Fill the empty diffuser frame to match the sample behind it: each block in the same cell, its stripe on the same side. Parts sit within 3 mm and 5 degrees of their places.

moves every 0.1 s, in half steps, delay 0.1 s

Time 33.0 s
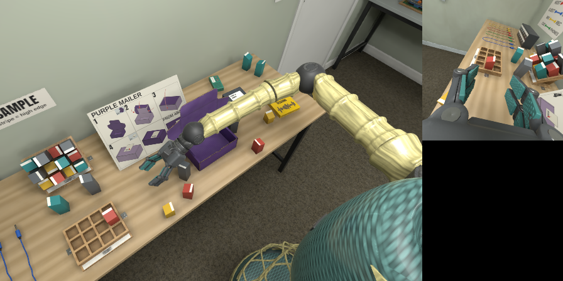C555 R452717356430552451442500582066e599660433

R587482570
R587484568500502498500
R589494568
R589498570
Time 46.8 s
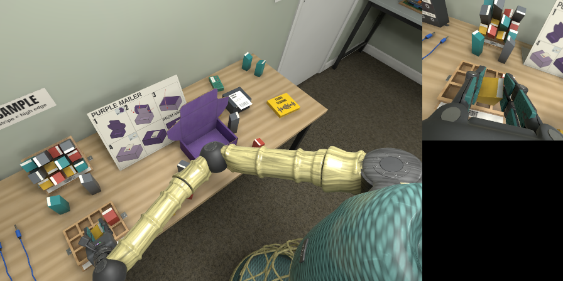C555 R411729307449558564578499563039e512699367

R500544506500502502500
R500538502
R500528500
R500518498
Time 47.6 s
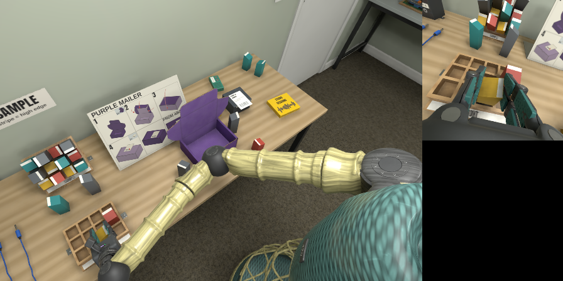C555 R411740308450557565579500561039e515704366

hold
R500508498
R500516498
R500518500
R500514500
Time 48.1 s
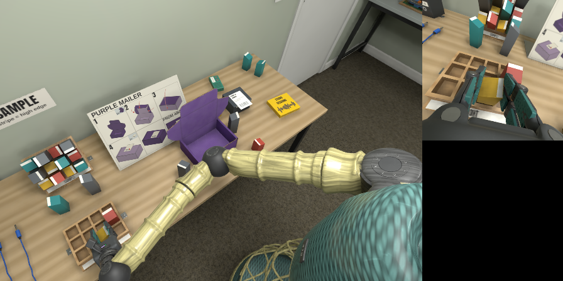C555 R411742308450557565579500561039e515705365

R502516500
R502518500
R500520500
R500518500
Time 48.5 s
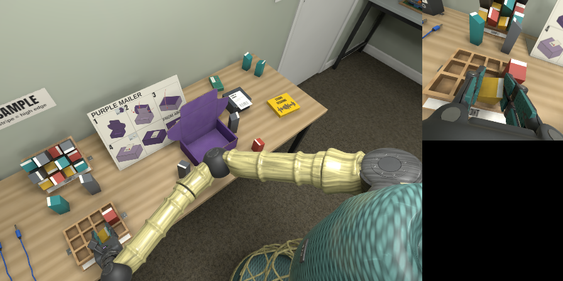C555 R411745308449557565579500562039e515706365

R502510500
hold
hold
R500506500500500498510
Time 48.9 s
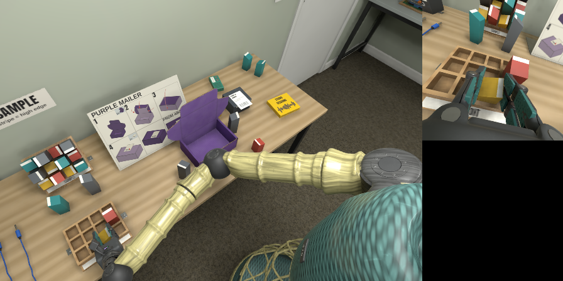C555 R411747308449557565579500562039e516707364

R500506500500500498508
R500502500
hold
R502486500
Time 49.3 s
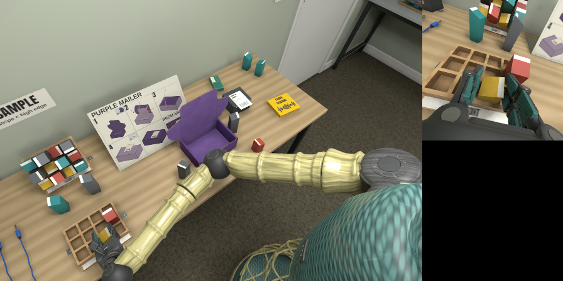C555 R411748308450557565579500562047e516707364

R500468500
R498444498
R500426498e489476509
R490420507498494500519
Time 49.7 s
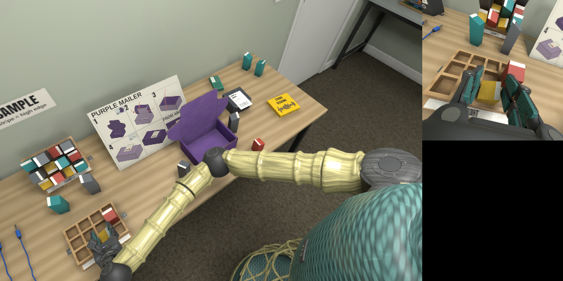C555 R411741308450557565579500562047e515704365

R473428518498480498500
R460442529498470498500
R454460529498466496500
R452470527498464496500
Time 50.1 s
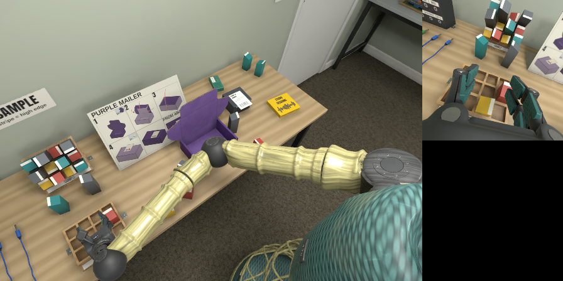C555 R406726311442559557570500571066e514697373

R450472527496462496500
R450472529496462496500
R452474533498462496500
R452472531498462496500e519476545
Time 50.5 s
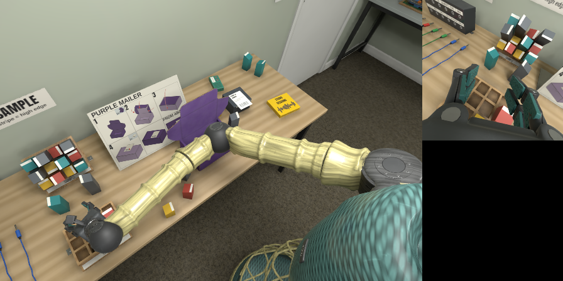C555 R396720316432562539549499587066e516689384

R454472531498462496500e517476541
R452472529498462496500
R452474531498462496500
R452476529498462496500
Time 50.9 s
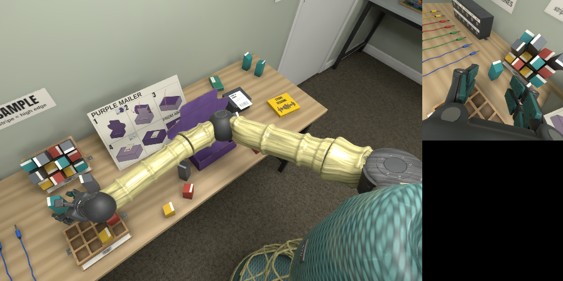C555 R385714323426565519523499597066e519683392

R452474531498462496500
R454476529500462496500
R454480531500462496500e496472506
R454492531500464496500e492480497
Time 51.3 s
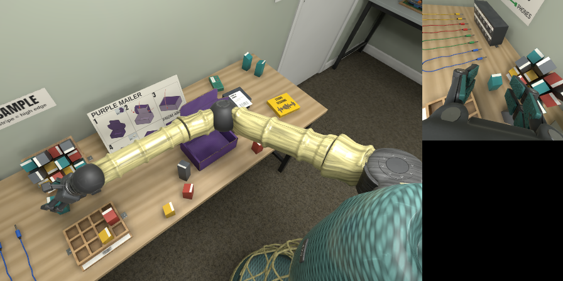C555 R375708329426567497496499600066e519674396

R454502531500464496500e487484489
R458514527500466496500e485494481
R463524522500472498500e482506475
R475530518500480498500
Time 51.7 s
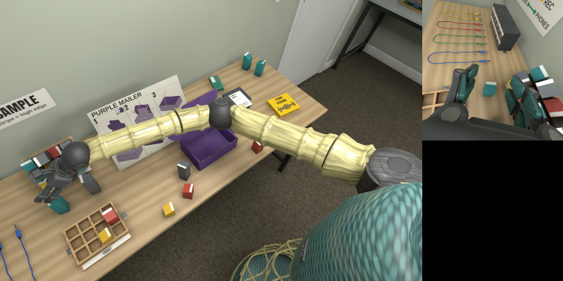C555 R365708335432570478470500595066e516671394

R487528511502488500500
R492522505
R496514502500498500500
R498506498
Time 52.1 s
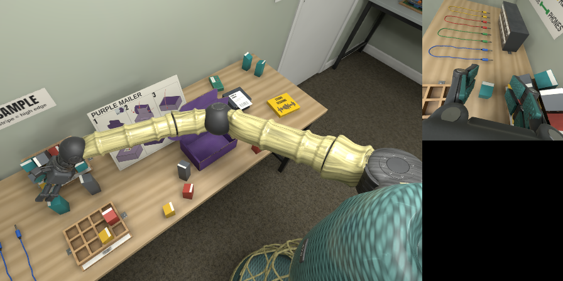C555 R362714338435571472460500591066e514673390

hold
hold
hold
hold
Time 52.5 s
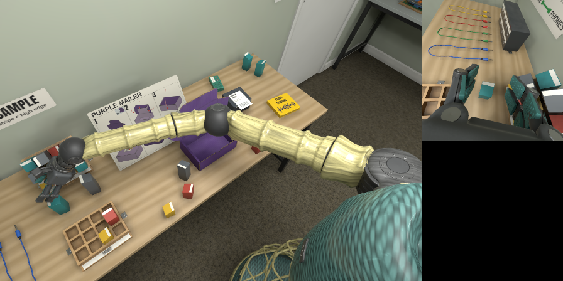C555 R361715337435571471459500591066e514674390

R496520500
R490540497500498500500
R486556493
R483558489500498498500
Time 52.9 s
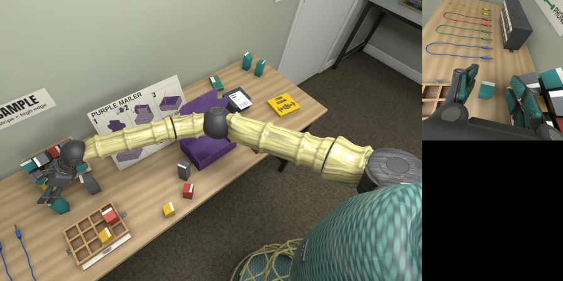C555 R360720337436571470458500591066e513675388

R488558493500498500500
R492550495500498500500
R498544500
R500538500
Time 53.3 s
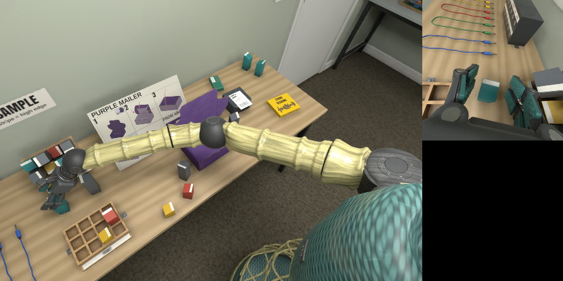C555 R357732336437571469457501590066e511680381

R500532498
R500524496
R500514498
hold
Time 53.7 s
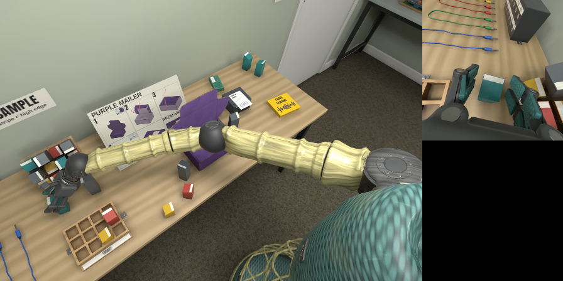C555 R357739335437571469457501590066e511684378

R500500502
R502500502500500500464
hold
hold
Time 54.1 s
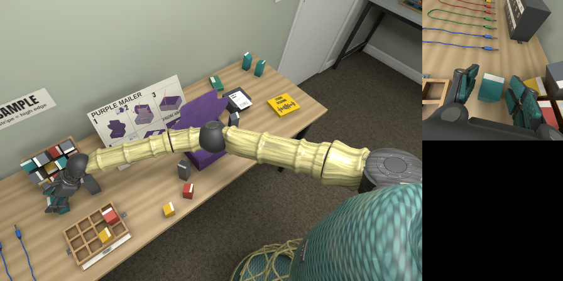C555 R357739336437571469457501590058e511684378

hold
hold
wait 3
R500478498e500498502
R500454498
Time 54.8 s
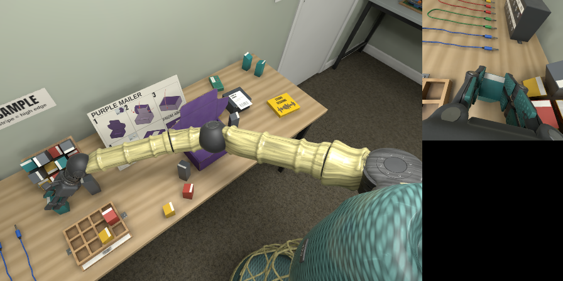C555 R357739336437571469457501590039e511684379

R500430500
R502420500500502500500
R505422490500514500500
R513436481500526500500
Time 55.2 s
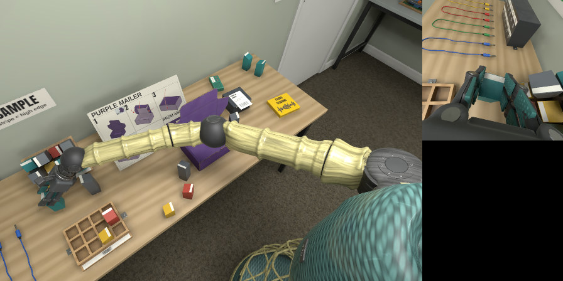C555 R357726336436571470458501591039e511678382

R517460477500532500500
R516482475500534500500
R516498475500536500500
R518504475500538500500e493506488
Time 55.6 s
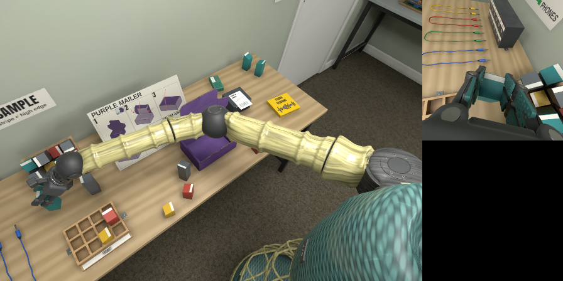C555 R361717332431571485479500598039e511672386

R519504477500538500500
R519504477500538500500
R518506475500536500500
R518508475502536498500
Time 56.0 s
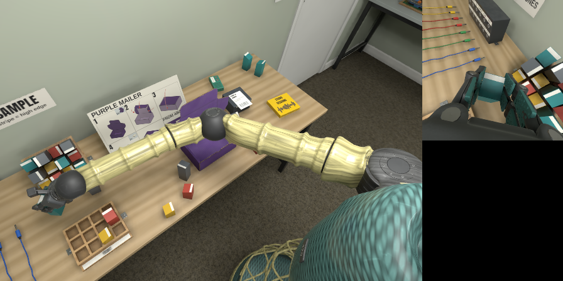C555 R364718327429571505507500600039e510673384

R518508475502538498500
R518506475500538500500
R518506475500538500500
R520506475500538498500
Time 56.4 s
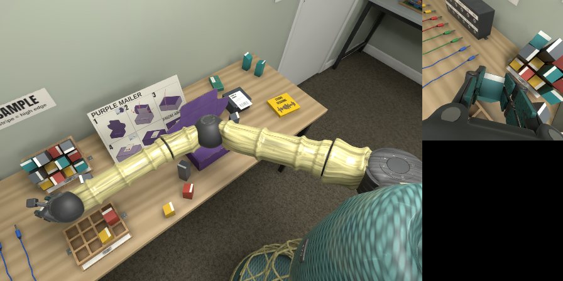C555 R368719322433571524534500594039e506674376

R518506473502538498500
R519506477502538498500
R521508477500536498500
R521512477500534500500e484516443
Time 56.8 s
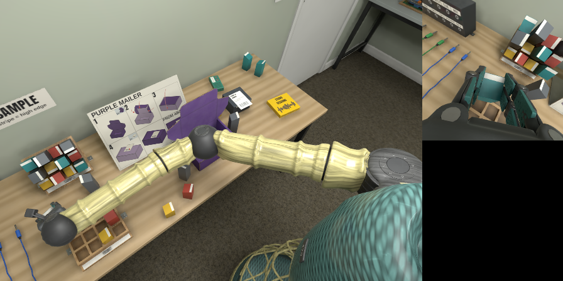C555 R372721317443571542559500581039e502675365

R517520477502532500500
R513528481502526498500
R509530489500516498500
R506526494500508498500
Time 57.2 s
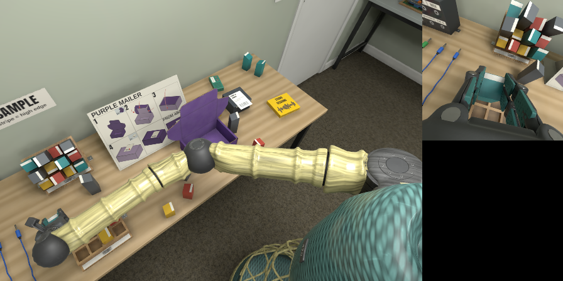C555 R376725312454571554576499566039e499678354

R502516498500504500500
R502510496
hold
hold
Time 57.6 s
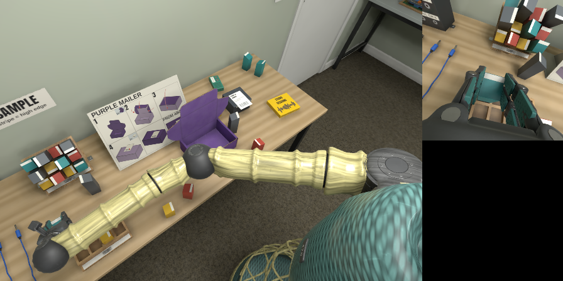C555 R377729312456571556578499562039e499680351

R500498504
hold
hold
hold
